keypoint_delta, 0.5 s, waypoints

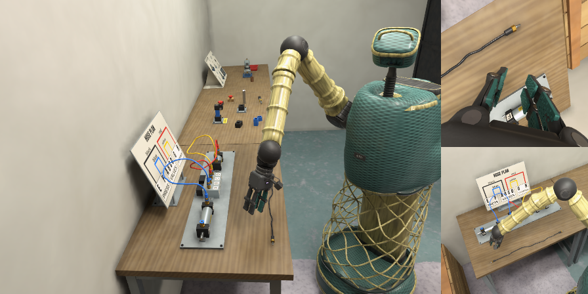R 67 797 1003, -29 94 -15, -74 -32 -60, 39. Base. Camera 1793, -4 46 89, 100 8 0

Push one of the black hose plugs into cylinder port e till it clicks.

R539518527565481406519487446 B500500500
